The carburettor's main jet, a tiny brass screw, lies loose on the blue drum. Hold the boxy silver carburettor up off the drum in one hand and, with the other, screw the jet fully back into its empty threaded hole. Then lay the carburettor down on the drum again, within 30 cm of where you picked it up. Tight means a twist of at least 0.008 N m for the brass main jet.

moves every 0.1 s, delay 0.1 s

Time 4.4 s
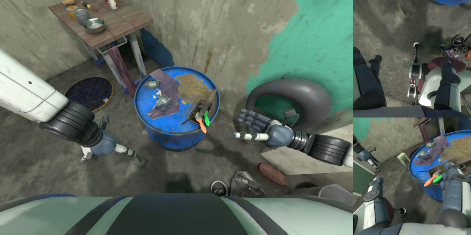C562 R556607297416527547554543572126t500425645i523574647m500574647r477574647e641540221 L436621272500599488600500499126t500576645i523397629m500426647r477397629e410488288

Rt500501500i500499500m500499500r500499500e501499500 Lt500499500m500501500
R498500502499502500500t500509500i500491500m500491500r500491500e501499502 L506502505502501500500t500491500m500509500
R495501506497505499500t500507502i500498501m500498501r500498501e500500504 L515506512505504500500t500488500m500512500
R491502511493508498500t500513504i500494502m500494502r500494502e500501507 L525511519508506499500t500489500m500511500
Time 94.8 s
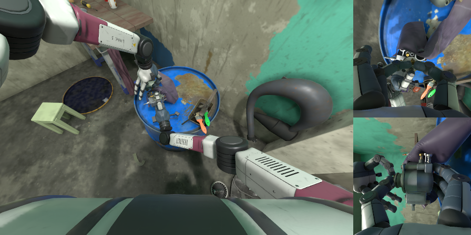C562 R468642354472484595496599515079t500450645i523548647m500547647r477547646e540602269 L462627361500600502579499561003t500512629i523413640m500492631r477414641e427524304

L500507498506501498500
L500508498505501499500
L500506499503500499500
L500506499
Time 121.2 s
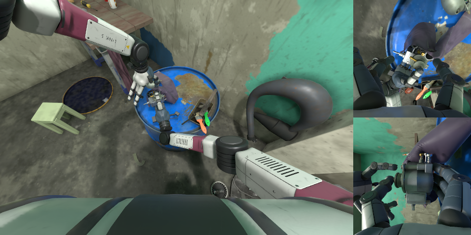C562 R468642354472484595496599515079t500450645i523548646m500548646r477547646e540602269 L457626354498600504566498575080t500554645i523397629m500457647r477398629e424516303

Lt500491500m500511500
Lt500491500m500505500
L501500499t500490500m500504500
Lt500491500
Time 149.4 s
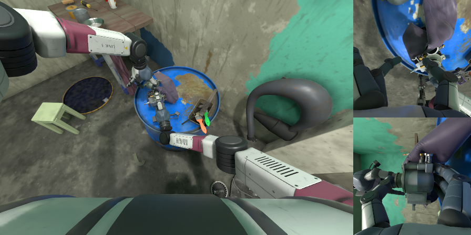C562 R468642354472484595496599515079t500451645i523549646m500548646r477548646e539602269 L455628362498600504600502493045t500532645i523397629m500469646r477400632e415530303

L504500486500446498500
L507500487500446499500
L508501489501450499500e509488501
L505500493500469499500e507491501
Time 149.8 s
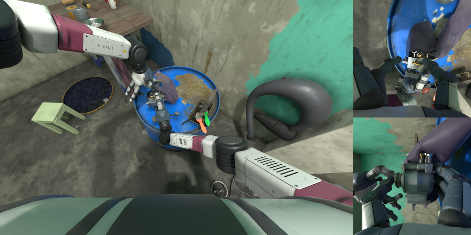C562 R468642354472484595496599515079t500451645i523549646m500548646r477548646e539602269 L457629355498600503575500566045t500532645i523397629m500469646r477400632e417525303

L502499497500489499500e503497501
L501499500500498500500
L500499500
hold
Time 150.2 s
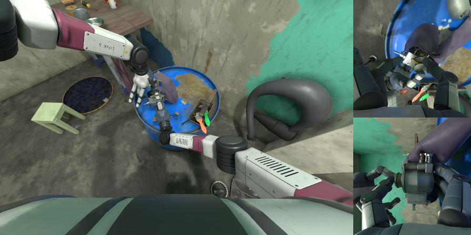C562 R468642354472484595496599515079t500451645i523549646m500548646r477548646e539602269 L458628354498600503561499579045t500532645i523397629m500469646r477400632e417524303

hold
L500500500
hold
hold
hold
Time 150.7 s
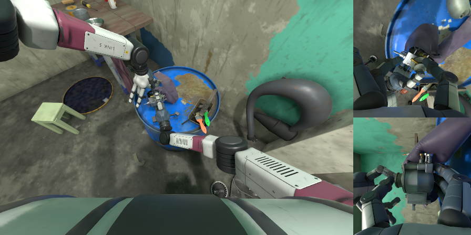C562 R468642354472484595496599515079t500451645i523549646m500548646r477548646e539602269 L458629354498600503561499579045t500532645i523397629m500469646r477400632e417524303

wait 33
L500503500
L501506500500500499500
L501506500
L500504500
hold
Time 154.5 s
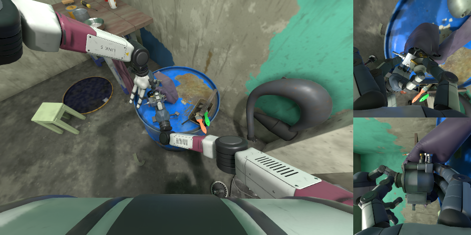C562 R468642354472484595496599515079t500451645i523549646m500548646r477548646e539602269 L458631354499600503561499579045t500532645i523397629m500469646r477400632e417526303

L500501499
hold
hold
L500500500
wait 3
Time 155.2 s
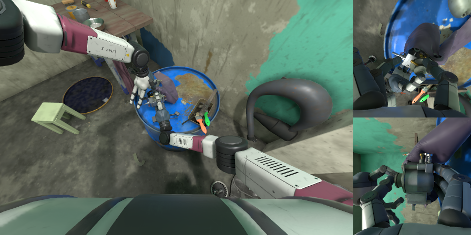C562 R468642354472484595496599515079t500451645i523549646m500548646r477548646e539602269 L458631354499600503561499579045t500532645i523397629m500469646r477400632e418526303

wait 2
L500501500
hold
L500502500
L499501500500503500500
L498501501500510501500
L496501503500516501500
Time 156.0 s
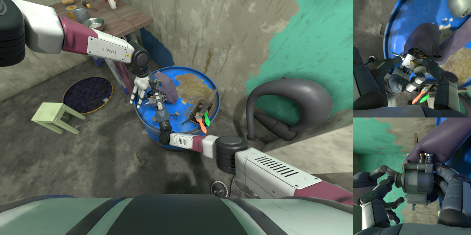C562 R468642354472485595496599515079t500451645i523549646m500549646r477548646e539602269 L458632355499600503564498577045t500532645i523397629m500469646r477400632e417526303

L496501504500519501500
Rr500480499 L496501504499520501500
L497501504499520501500t500500499
L497501504500519501500
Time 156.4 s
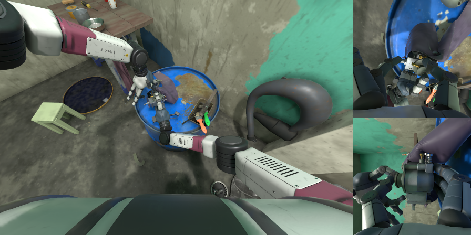C562 R468642354472485595496599515079t500451645i523549646m500549646r477548646e539602269 L456632356499600503583500556045t500532645i523397629m500469646r477400632e416529303

L497501505500519501500
L498501505500520501500t500501500
L498501505499520501500
L498501505499519501500t500501501
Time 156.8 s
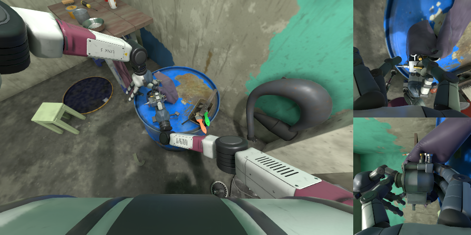C562 R468642354472485595496599515079t500451645i523549646m500549646r477548646e539602269 L455632358499600503595500530044t500532644i523397629m500469646r477400632e415531303

L499501505500519501500
L499501505500519501500
L500501505500519501500
L500501505500520501500t500501501
